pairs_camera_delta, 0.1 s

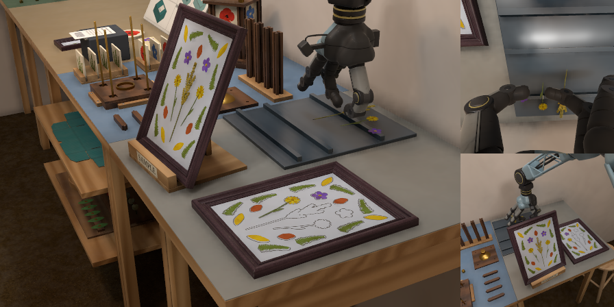R 223 -88 1299, 2 89 45, -34 -42 84, 26, tips 0 -26 158, 30 122 159, 0 24 160, -30 124 157. Camera 560, -4 -90 -44

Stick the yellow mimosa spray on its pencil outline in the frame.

position x=+18 y=-20 z=+46 rotation rx=-0.8 ry=-1.8 rz=-1.9 grip=+1 thumb thumb_x=+0 thumb_y=+0 thumb_z=+0 index index_x=+0 index_y=+3 index_z=-3 middle middle_x=+0 middle_y=+0 middle_z=+0 ring ring_x=+0 ring_y=+0 ring_z=+0
